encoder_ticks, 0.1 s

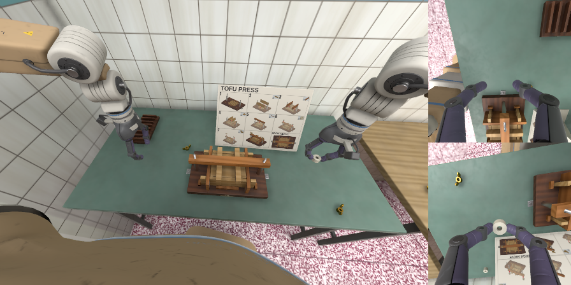R joints 111 26 -117 89 -72 17 62, 439 -249 173, 1 0 -100, 0 100 0, 19, tips 0 -18 145, 0 17 145. L joints 120 50 -122 123 -73 11 -11, 328 332 175, -1 0 -100, 98 18 -1, 46, tips 0 32 145, 0 -31 146. Torso joints 533. Base. Head 14 52. Camera 93 19 596, 60 15 -79, 25 -97 0
3306,2343,717,3066,1231,2242,2756,19,0,-18,145,0,17,145,3417,2622,657,3443,1220,2173,1923,46,0,32,145,0,-31,146,533,0,0,2048,2210,2635

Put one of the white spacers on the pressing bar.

3313,2260,743,3065,1231,2264,2842,4,0,-4,140,0,-2,138,3415,2622,656,3442,1221,2172,1922,47,0,33,146,0,-31,146,534,0,0,2048,2209,2635
